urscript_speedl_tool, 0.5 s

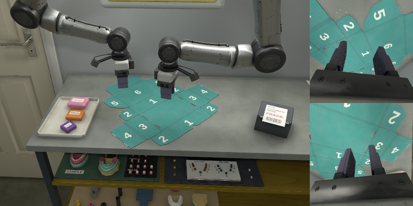R 46 563 889, 0 100 0, -31 0 -95, 30. L -129 563 979, 0 100 0, -12 0 99, 56. Base. Camera 704, 0 57 83, 100 0 0

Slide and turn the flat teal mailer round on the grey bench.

speedl(in_tool([0.061, -0.051, 0.056, 0.00, 0.00, -0.60]), a=5) # right
rq_move(254) # right
speedl(in_tool([-0.116, -0.010, 0.059, 0.00, 0.00, -0.54]), a=5) # left
rq_move(103) # left
set_base([0.000, 0.000, 0.000])
